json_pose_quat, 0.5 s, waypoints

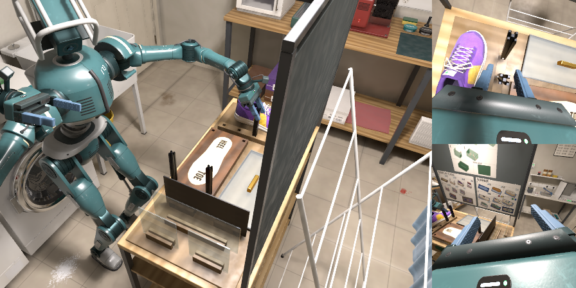R 331 -297 493, 96 27 -8, 28 -90 34, 110. L 648 354 158, 54 0 -84, 0 -100 0, 46. Base. Camera 961 -726 1028, -31 66 -69, 89 45 2
{"right": {"position": [0.331, -0.297, 0.493], "rotation": [0.026, 0.701, 0.224, 0.676], "gripper": 0.110}, "left": {"position": [0.648, 0.354, 0.158], "rotation": [0.001, -0.959, 0.002, -0.283], "gripper": 0.046}, "base": [0.000, 0.000, 0.000]}

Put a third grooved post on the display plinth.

{"left": {"position": [0.648, 0.353, 0.149]}}
